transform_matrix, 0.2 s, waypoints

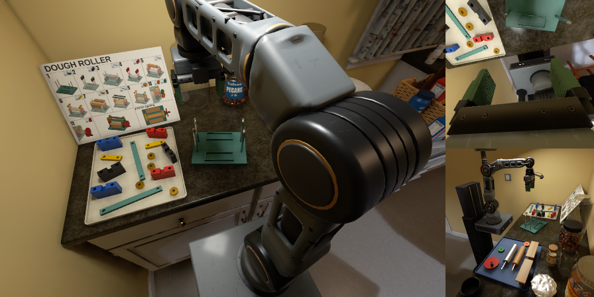R 414 67 317, 2 0 -100, -5 -100 0, 89. Base. Camera 12 142 602, 59 -20 -78, -32 -95 0
matrix: 0.998 -0.052 0.021 0.414 -0.052 -0.999 0.000 0.067 0.021 -0.001 -1.000 0.317; gripper: 0.089
base: 0.000 0.000 0.000

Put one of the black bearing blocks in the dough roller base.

matrix: 0.983 -0.175 0.061 0.423 -0.175 -0.985 -0.010 0.081 0.062 0.000 -0.998 0.292
